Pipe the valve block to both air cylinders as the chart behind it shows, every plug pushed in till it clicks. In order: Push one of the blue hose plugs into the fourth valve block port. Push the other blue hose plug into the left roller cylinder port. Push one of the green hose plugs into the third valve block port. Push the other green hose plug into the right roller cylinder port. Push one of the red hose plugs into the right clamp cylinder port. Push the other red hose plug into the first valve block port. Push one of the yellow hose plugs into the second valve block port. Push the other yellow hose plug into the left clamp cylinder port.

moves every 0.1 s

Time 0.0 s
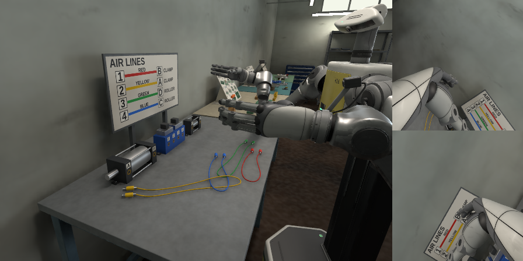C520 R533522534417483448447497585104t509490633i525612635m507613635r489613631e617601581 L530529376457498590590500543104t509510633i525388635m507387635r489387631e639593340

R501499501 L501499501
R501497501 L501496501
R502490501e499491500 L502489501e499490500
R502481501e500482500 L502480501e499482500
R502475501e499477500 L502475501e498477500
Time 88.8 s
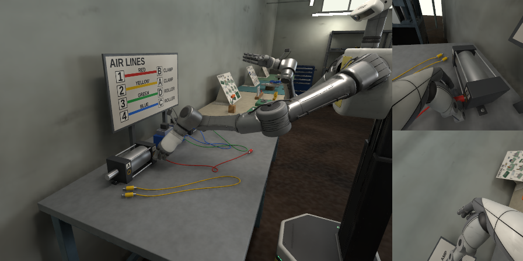C520 R583508595405483472473497596104t509490633i525612635m507613635r489613631e677587618 L460612472456581540537476590004t517464622i519436624m507451567r489453560e569554431

L506499499t500500499i500499499
L510499497t500501500
L513499495
L513499495t500501500i500499500
L508499497
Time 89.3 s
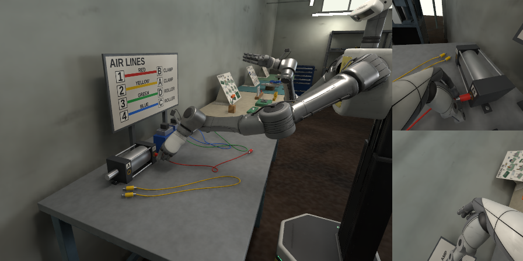C520 R583508595405483472473497596104t509490633i525612635m507613635r489613631e677587618 L464612470456581540537476590005t517465622i519435623m507451567r489453560e570554425

Li500498500m500501505r500502505
Lm500501506r500503507
Lt500500501m500503509r500503507
Li500501501m499501509r500501507
Lt500497501i500504501
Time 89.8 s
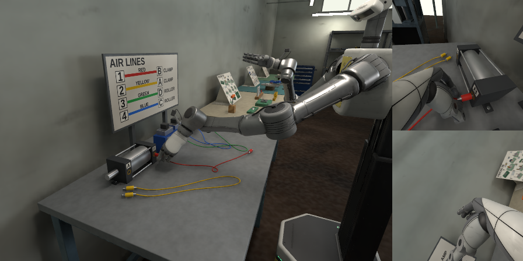C520 R583508595405483472473497596104t509490633i525612635m507613635r489613631e677587618 L464612470456581540537476590005t517465622i519433623m507454577r489456569e570554424

L501499500t501495500r500500503
L500499501t501495500i501506500
Lt501495500i501506500m500500501
L500498501t501495500i501506499
L500498501t500499500i500502499
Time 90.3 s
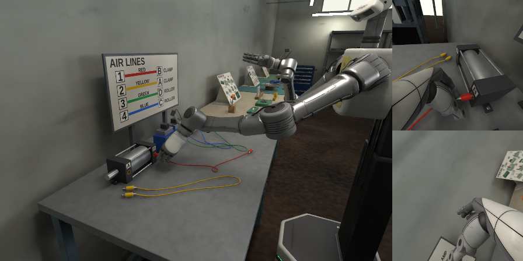C520 R583508595405483472473497596104t509490633i525612635m507613635r489613631e677587618 L464612470457581540537476590000t518460623i519439625m506453580r489456571e570554425

L498498503t501493497i501506496m500500499r500500499
L496498505t501488494i502511493m500500496r500500497
L494497507t502485493i503514492
L492497508t501485494m500500496r500500497
L492497509500500501500t501485494i501514493m500500497r500500497
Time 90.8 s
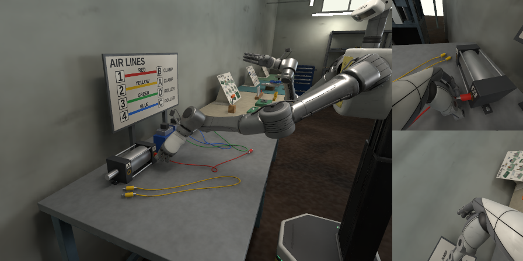C520 R584508595406483472472497596104t509490633i525612635m507613635r489613631e677587618 L463612470456581539536476590000t518460622i524440623m506453576r489456568e570554428

L491496511t502485494m500500497r500500497
Lt502485494m500500497r500500497
L495496506t502485494m500500497r500499497
L500496501t501485494m500500497r500499497
L505497497t502485494m500500497r500499497
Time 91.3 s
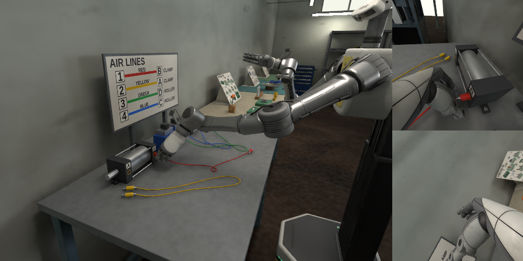C520 R583508595405483472473497596104t509490633i525612635m507613635r489613631e677587618 L462612471456580540537476590000t518459622i520440623m507453571r489456563e570555428

L505497498t502486494
L504497499t502486494m500499498r500499498
Lt501490496i501509496
L503497500t501489496i501511495m500499499r500499499
Lt501488495m500499499
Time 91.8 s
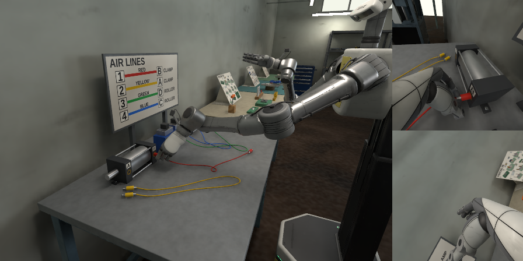C520 R583508596405483473473497596104t509490633i525612635m507613635r489613631e677587618 L463612471456581540537476590000t518459623i520441623m507452568r489454561e570555426

L503497499t500494497i500505497m500500503r500500502
Lt499503499i499495499m500501508r500502507
Lt499509499i499489500m500501507r500502509
L504496499t498510500i498489501r500501506
L503494499i499493501m500500502r500501505
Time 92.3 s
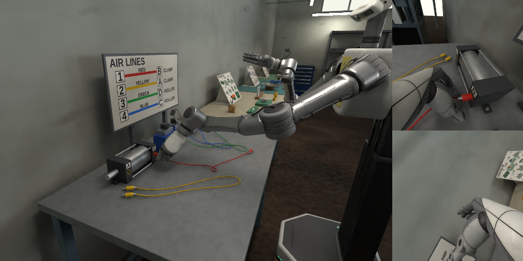C520 R583508595405483472472497596104t509490633i525612635m507613635r489613631e677587618 L464612470456581540537476590008t517466622i518432623m507453575r489456569e570554425

L504492499m500500502
L510484498500501500500t500501500m500500502e501491488
L517477498500504502500m500500502
L527481501501509504500m500500502
L534489506501514506500m500500502
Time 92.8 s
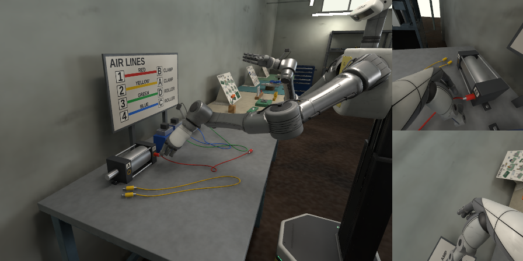C520 R583508595405483472472497596104t509490633i525612635m507613635r489613631e677587618 L470604470456579543543477587012t516469622i518429624m507453578r489457572e573551415

L536495509501517507500m500500502
L536496510502518508500
L536497510502518508500e520497468
L536497510502518507500
L536496510502518507500
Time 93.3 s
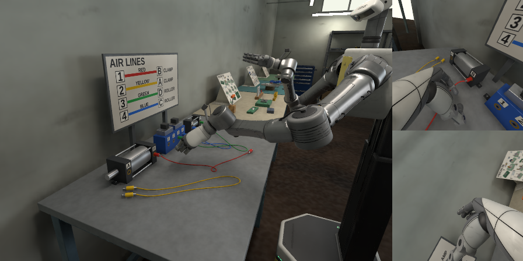C520 R583508595405483472472497596104t509490633i525612635m507613635r489613631e677587618 L489602475461572557571484569012t516469622i518429624m507453580r489457572e584550396

L536496510502518508500i500501500
L536496510501518508500
L536497510501518508500
L535497510502518508500e519499482
L536497511502518507500
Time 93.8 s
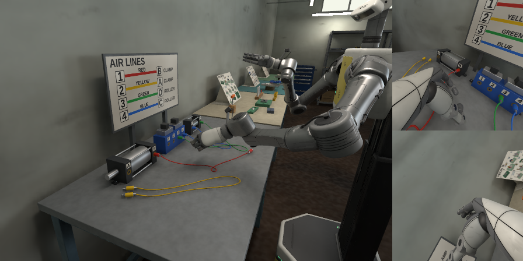C520 R583508595405483472472497596104t509490633i525612635m507613635r489613631e677587618 L508600480471566569590495543012t516469622i518429624m507453580r489457572e594550384

L536499511501519506500
L537502511500519504500
L536504511499519502500
L535506511498520501500
L535507511498520501500
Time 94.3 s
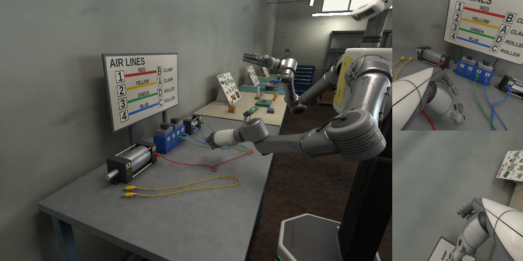C520 R583508595405483472472497596104t509490633i525612635m507613635r489613631e677587618 L528601486492566575599501510012t516469622i518429624m507453580r489457572e601548378

L536507511498519501500
L536507512497519500500
L535508512497519500500
L535507512497520500500
L536507512497520500500
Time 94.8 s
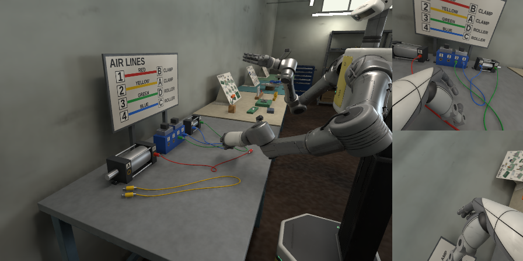C520 R583508595405483472473497596104t509490633i525612635m507613635r489613631e677587618 L547606492516570570597502476012t516469622i518429624m507453580r489457572e601544376

L535507512497519500500
L535508512497519500500
L535507513497519500500
L533506512497518500500
L520503506498511500500
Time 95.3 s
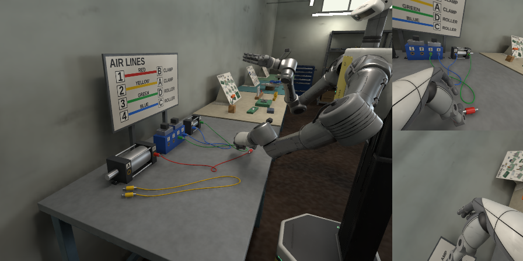C520 R583508595405483472473497596104t509490633i525612635m507613635r489613631e677587618 L566610497537573557584501445012t516469622i518429624m507453580r489457572e595538380

L508501501
hold
hold
L504504505
L507509510
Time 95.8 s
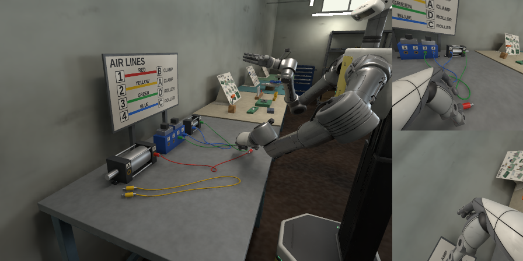C520 R583508595405483472473497596104t509490633i525612635m507613635r489613631e677587618 L568611498539574555582500442012t516469622i518429624m507453580r489457572e594538381

L508511511
L508511510
L508510508
L507510506
L505509504
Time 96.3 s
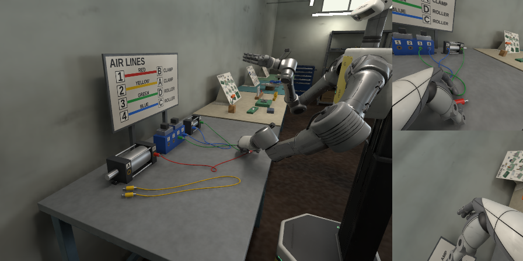C520 R583508595405483472473497596104t509490633i525612635m507613635r489613631e677587618 L572618503539574555582500442012t516469622i518429624m507453580r489457572e594546383

L503508502
L501507500
L501505500
L501502500
L501501500
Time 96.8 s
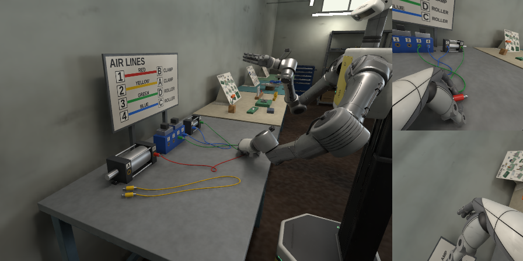C520 R583508595405483472473497596104t509490633i525612635m507613635r489613631e677587618 L572621503539574555581500442012t516469622i518429624m507453580r489457571e594549384

Lr500499500
hold
Lt500499501i500502500
L501501501t501496500i501505500
L500501501
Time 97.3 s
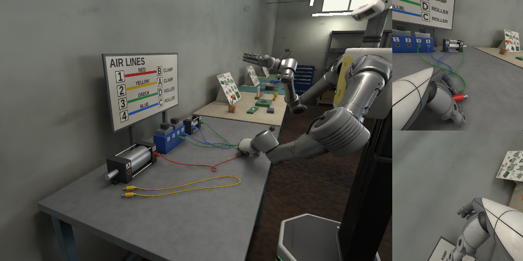C520 R583508595405483472473497596104t509490633i525612635m507613635r489613631e677587618 L572621503539574555582500442010t517468622i518431624m507453580r489456571e594549384

Lt501495500i501505500
L500500502t500496501i500505500
L499500502t500496501i500505500r500500501
Lt500499500i500501499
Lt501488496i502513494m500500499r500500499
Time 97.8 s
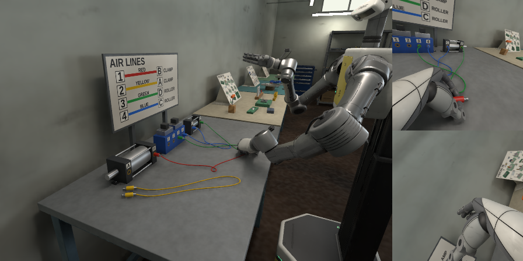C520 R583508595405483472473497596104t509490633i525612635m507613635r489613631e677587618 L572621504539574555582500442003t517464623i519436625m507453580r489457571e594549385

Lt503477490i505523487m500500497r500500497
Lt503470485i506528481m500500496r500500497
L501499500t503471486i506527482m500500496r500500497
L501495500t503471486m500500497r500500497
L500490500500499500500t504471486m500500497r500500497
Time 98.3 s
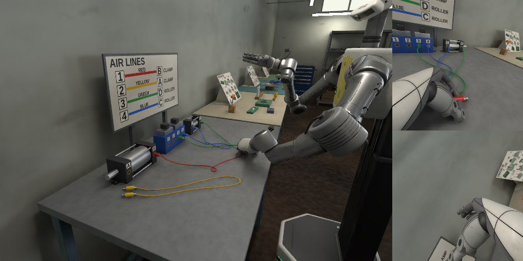C520 R583508595405483472473497596104t509490633i525612635m507613635r489613631e677587618 L571620504539574555582500442000t518462622i519439623m507453575r489456567e594548385

L494483499500494500500t503476489i505522486m500500497r500500497e496488498
L486478498500489500500t502481492i504518490m500500497r500499497
L479480496501485500500t502485495i503514493m500500497r500499497
L474485495503482500500t502482493i504517491m500500497r500499497
L471490495504481500500t502479491i504520489m500499497
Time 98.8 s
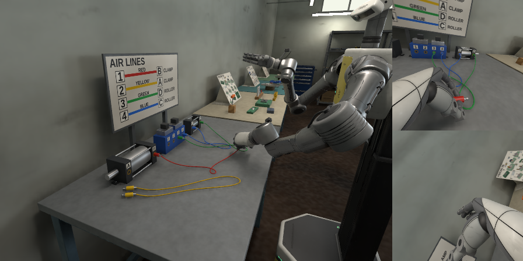C520 R583508595405483472472497596104t509490633i525612635m507613635r489613631e677587618 L562611503526573563592501461001t517463622i519438623m507453570r489455562e595545382

L470492495504481500500t503476489i505522486r500499498
L470492496503480500500t503473487i505524484m500498499r500498499e503513503
L470492496503480500500t503471486i506527482
L470492496503480500500t503471486
L471493496503480500500t503471486
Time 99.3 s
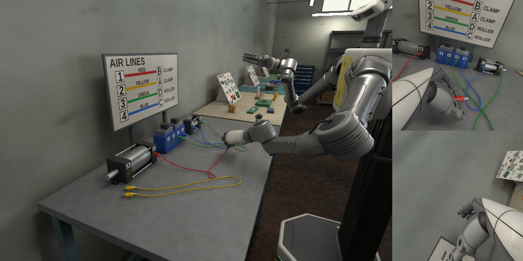C520 R583508595405483472473497596104t509490633i525612635m507613635r489613631e677587618 L544607501503568573600501495001t518462622i519439623m507451568r489453560e597552383

L471493496503480500500t503471485
L470493496503480500500t503471485e494514513
L469495497503480498500t503471485
L468497497502481497500t503471486i506526482
L467499497501481496500t503471486
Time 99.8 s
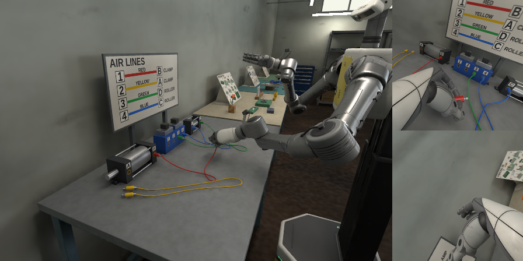C520 R583508595405483472473497596104t509490633i525612635m507613635r489613631e677587618 L526604499479564573595497531001t518462622i519439623m507451568r489453560e594558389

L467502497500481494500t503471486e483508524
L467502497500481493500t503471486e481505526
L466502497500481493500t503471486e481506528
L466502497500481493500t503471486e481507530
L466502497500481493500t503471486e481506532
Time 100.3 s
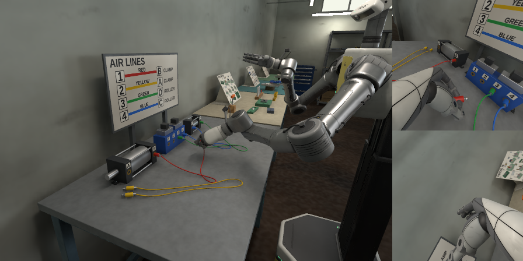C520 R583508595405483472473497596104t509490633i525612635m507613635r489613631e677587618 L506606497463567564578485560001t518462622i519439623m507451568r489453560e586562402

L467502497500481493500t503471486e482505533
L467502498500481493500t503471486e481504536
L466503499500481493500t503471486e481503539
L466505501500482494500t503471486e482503543
L470507506499484497500t503471486e487507546
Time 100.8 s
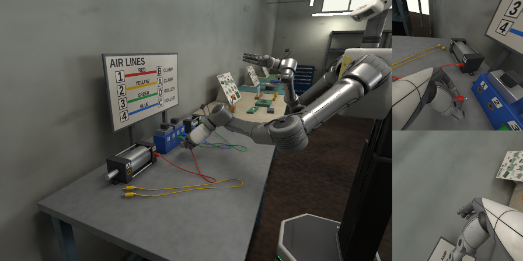C520 R583508595405483473473497596104t509490633i525612635m507613635r489613631e677587618 L487608495453572551551476582001t518462622i519439623m507451568r489453560e577563420

L475508510499487499500t503471486e493514547
L487506507499492500500t503471486e498513533
L497502502t503471486
L501499500t503473487i505525484
Lt502478490i504520488m500500499r499499499
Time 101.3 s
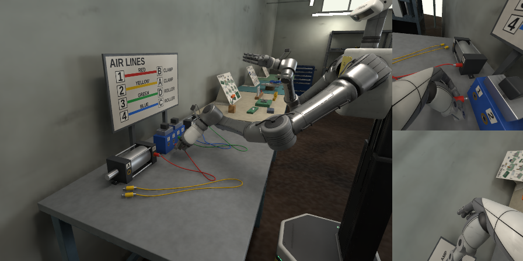C520 R583508595405483472473497596104t509490633i525612635m507613635r489613631e677587618 L480611498448573544540476588001t518462622i519439623m507451568r489453560e576567433

L500500501t502484494i503515492m500499498r499499498
L494501503500498500500t501486495i502513494m500500499r500500499
L488501504500497500500t501486495
L489500504t501484494i501515492r500500501
L493500503500499501500t502481492i503518490m500500501r500500501
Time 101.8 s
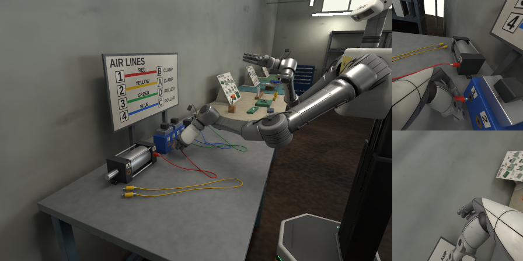C520 R583508596405483472473497596104t509490633i525612635m507613635r489613631e677587618 L476612499447573542538476589002t517463623i519438624m507451567r489453559e574567438

L496498502500499501500t502482493i504517491
L497498502t502485494i503514493
L498498502t502485494
L498499502t502484494i503515492
L498499502t502481492i503518490
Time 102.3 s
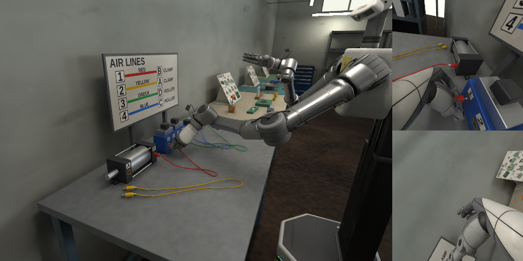C520 R583508595405483472472497596104t509490633i525612635m507613635r489613631e677587618 L473612500446573542537476590002t518462622i519438624m507451567r489453560e574567440

L498499503t502478491i504521488
L497499503t503476489i505523486
L496499503t503473487i505525483
L497499503t503471485i506527481
L497499503t503471486i506527482
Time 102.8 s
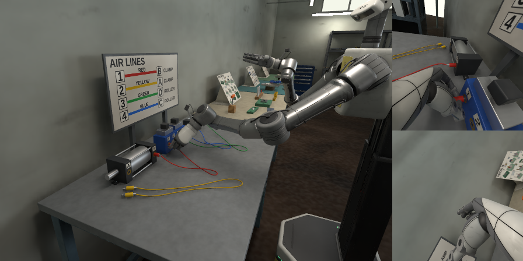C520 R583508595405483472473497596104t509490633i525612635m507613635r489613631e677587618 L472612501446573542537476590001t518462622i519439623m507451567r489453560e573566442

Lt503471486
Lt503471486
Lt504471486
Lt504471486
Lt504471486
L499499501t502478491i504520489m500501503r500502503
L501499500t500492497i501506496m500501506r500501505
Lt499502500i499495500m500502509r500503508
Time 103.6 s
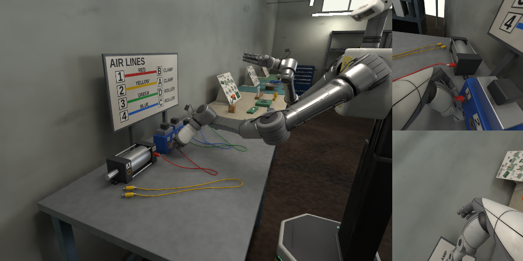C520 R583508595405483472473497596104t509490633i525612635m507613635r489613631e677587618 L472612501445573542537476590001t518462622i519438623m507452570r489454563e573566442

L502499500t499504501i499494501m500501506r500501506
L506499498i499495501r500501506
L510500495i499496501m500500502r500501504
L512500494i500499500m500500502e502501490
L512499494i500501500m500500502
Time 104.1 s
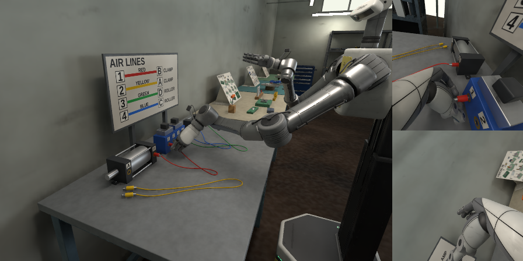C520 R583508596405483472473497596104t509490633i525612635m507613635r489613631e677587618 L475612499446573542537476590008t517466623i518431624m507453578r489457571e574567438

L509499496m500500502
Lm500500502
hold
hold
Lt500497500i500502500
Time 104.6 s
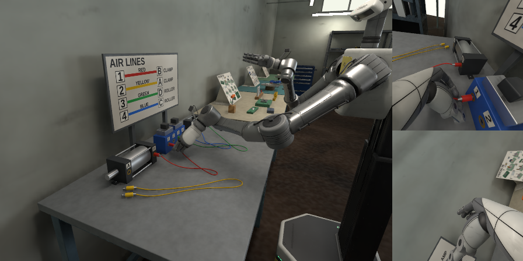C520 R583508596405483472473497596104t509490633i525612635m507613635r489613631e677587618 L477612498446573542537476590007t517466623i518432624m507453580r489457571e575568436

L500498500t501494500i501505500
Li501505500
L500499501t501494500i501505500
Lt501494500i500505500
L500499500t500499499i500505500
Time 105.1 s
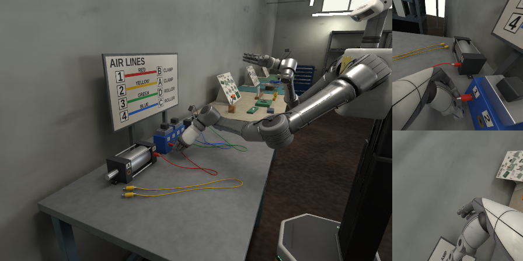C520 R583508596405483472473497596104t509490633i525612635m507613635r489613631e677587618 L477612499446573542538476590000t518460624i519439625m507453580r489457571e575568437

L498498501t500496498i500503498
L495498503t502489496i502509496m500500498r500499498
L494498505t502483494i503513493m500500496r500500497
L493498506t502481493i503515492r500500497
L491498506t502482493m500500497r500500497
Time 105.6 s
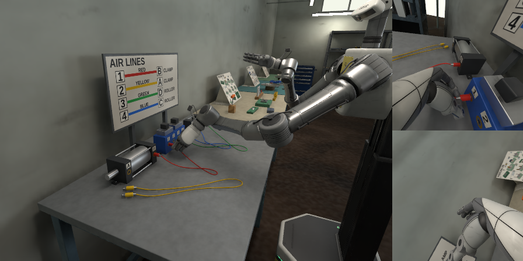C520 R584508595405483472472497596104t509490633i525612635m507613635r489613631e677587618 L476612499446573542537476590000t518459623i521439624m507453576r489457568e574567439

L490498507t502482493m500500497r500500497
Lt502482492m500500497r500500497
L494497504t502482493m500500497r500499497
L499497501t502482493m500500497r500499497
L504498497t502482493m500500497r500499497
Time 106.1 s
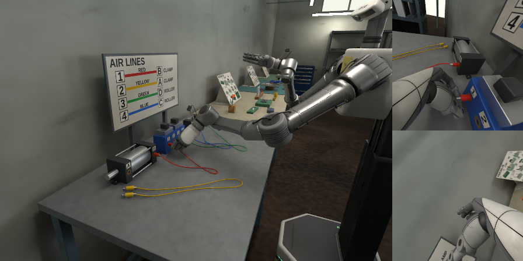C520 R583508596405483472473497596104t509490633i525612635m507613635r489613631e677587618 L475612499446573542537476590000t518459623i521439624m507453571r489455564e574567439

L505498497t502482492m500500497r500499497
Lt502483492m500499497
Lt502485493i501514493r500499498
Lt502484493i501515492m500499499r500499499
Lt502484493
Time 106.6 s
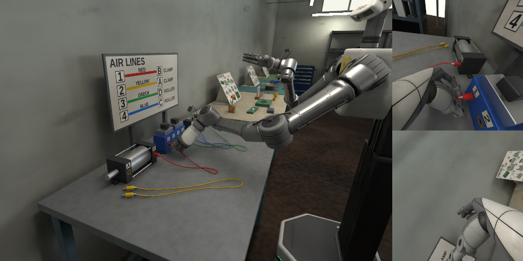C520 R583508595405483472473497596104t509490633i525612635m507613635r489613631e677587618 L477613498446573542537476590000t519456623i527441624m507452568r489454560e575568438

Lt500495498i496507496m500500502r500500502
L500492501t497516504i490485504m500501507r500502506
Lt495527505i492472506m500502509r500502507
L501493501t494533504i496469506m500501508r500501506
L502496499t497521501i497482502m499500506r500501506
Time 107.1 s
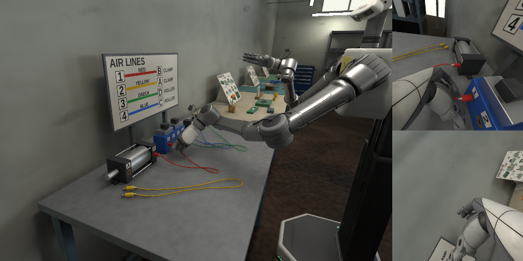C520 R583508596405483472473497596104t509490633i525612635m507613635r489613631e677587618 L477611499446573542537476590032t514483627i518415629m507454578r489456568e575568437

L503493498t498510500
L508483496500501500500t500501500e498493491
L515473495499502501500e499491482
L523467491496506505500e503492472
L528466488493511509500e507493464
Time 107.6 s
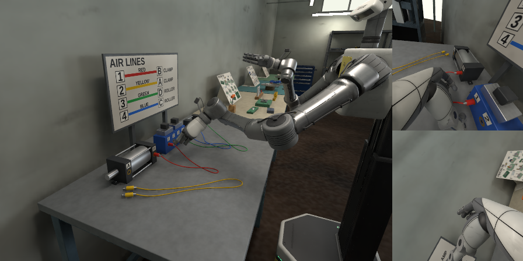C520 R583508596405483472472497596104t509490633i525612635m507613635r489613631e677587618 L484599495444572542544482588037t513486627i517412629m506453580r489457572e575565428

L530467487491513511500e509490461
L530468486492514510500
L530470482494516508500
L531473478497518507500
L532476474500519505500e525472443
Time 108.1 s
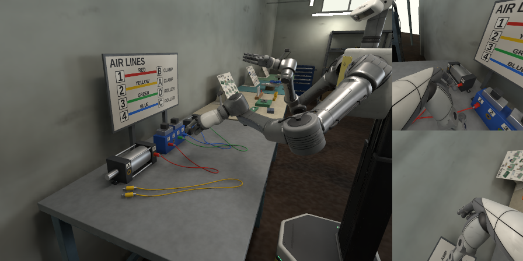C520 R583508595405483472472497596104t509490633i525612635m507613635r489613631e677587618 L499584486446567551569500573038t513487627i517412629m506453580r489457572e582557403

L532478472502520502500e528463443
L532478472502520501500e532457444
L532478472502520501500e535452449
L531479473503520501500e537446455
L531478473503520501500
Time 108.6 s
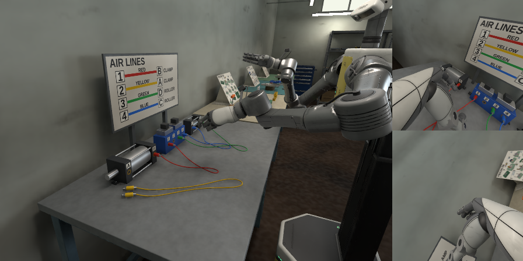C520 R583508595405483472472497596104t509490633i525612635m507613635r489613631e677587618 L516573471466564569590500544038t513487627i517412629m506453580r489457572e600534375

L531479473502520501500e540445469
Re500499499 L530480475502519501500e538455477
L520487485502513501500e524474487
L508495495e508491496
Le500498500
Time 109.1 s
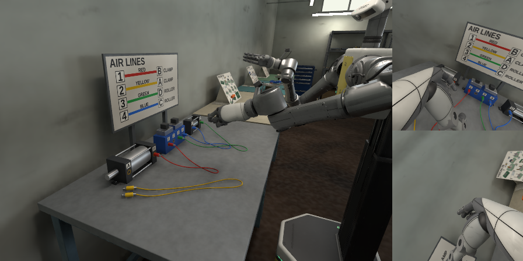C520 R583508595405483472473497596104t509490633i525612635m507613635r489613631e678587618 L526566463481561577597500524038t513487627i517412629m506453580r489457572e614515364

hold
hold
hold
hold
L503499500
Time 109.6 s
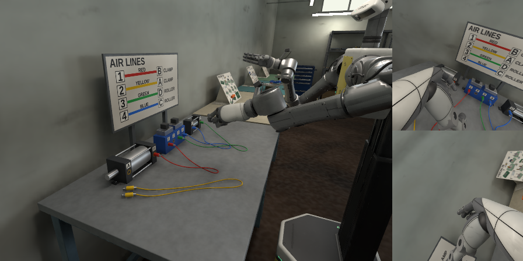C520 R583508595405483472473497596104t509490633i525612635m507613635r489613631e677587618 L526566463481561577597500524038t513487627i517412629m506453580r489457572e614514364

L503499500
hold
L502498500
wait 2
B500501500
B500505500
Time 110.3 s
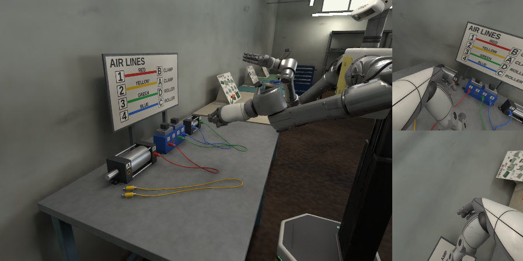C520 R583508595405483472473497596104t509490633i525612635m507613635r489613631e677587618 L526566463481561577597500524038t513487627i517412629m506453580r489457572e614514364

B500510500
B501517500
B501523500
B501529500
B501534501
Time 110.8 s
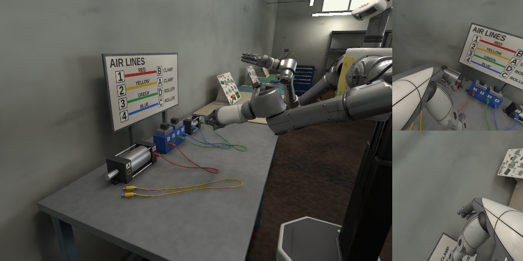C520 R579508587405483472472497596104t509490633i525612635m507613635r489613631e673587609 L522566454481561577597500524038t513487627i517412629m506453580r489457572e610514355

B501540501
B502544500
B502549500
B502553501
B502557501
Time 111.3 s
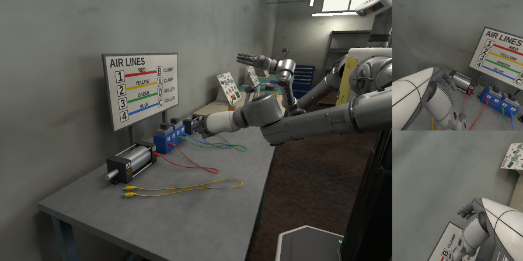C520 R567508564406483472472497596104t509490633i525612635m507613635r489613631e661587587 L510566431481561577597500524038t513487627i517412629m506453580r489457572e599514333

B502561500
B502564500
B502566501
B502567501
B503568501
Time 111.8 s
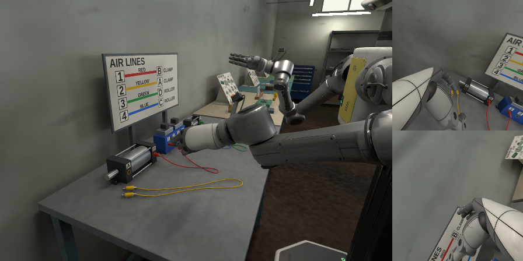C520 R551508533406483472472497596104t509490633i525612635m507613635r489613631e645587556 L495566400481561577597500524038t513487627i517412629m506453580r489457572e583514302

B503570501
B502570501
B502569500
B502569501
B502567501
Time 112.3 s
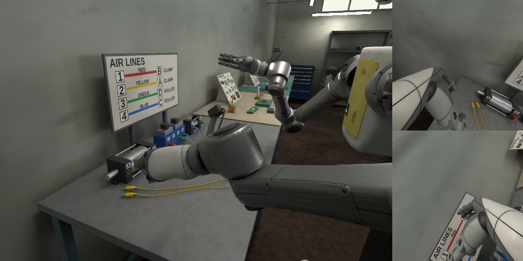C520 R534508499406483472472497596104t509490633i525612635m507613635r489613631e628587522 L478566366481561577597500524038t513487627i517412629m506453580r489457572e567514268

B503565501
B503563500
B502560500
B502557501
B502552501
